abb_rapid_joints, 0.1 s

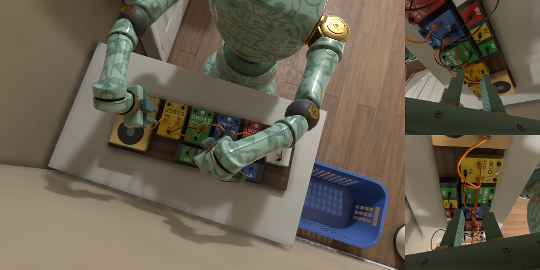R joints 117 13 -68 45 163 -148 -21, 616 -107 1071, -17 29 -94, -85 -53 -1, 28. L joints 117 11 -67 46 157 -146 -15, 622 95 1072, -12 -26 -96, 90 -43 0, 28. Torso joints 200. Base. Camera 725 133 1944, -15 -9 -98, -51 86 0
T_ROB_R: MoveAbsJ [116.6,12.8,-68.4,45.3,162.6,-148.1,-20.5], vmax, fine, tool0;
T_ROB_R: g_MoveTo 27.9;
T_ROB_L: MoveAbsJ [116.6,11.0,-67.1,45.9,156.5,-146.0,-14.6], vmax, fine, tool0;
T_ROB_L: g_MoveTo 27.8;
Set_torso [199.7];
Set_base [0.0,0.0,0.0];

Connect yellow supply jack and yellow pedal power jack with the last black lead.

T_ROB_R: MoveAbsJ [120.5,20.0,-75.1,62.8,162.7,-143.3,-16.0], vmax, fine, tool0;
T_ROB_L: MoveAbsJ [117.9,18.8,-71.1,65.3,158.7,-139.1,-2.8], vmax, fine, tool0;
Set_base [0.1,0.0,0.0];
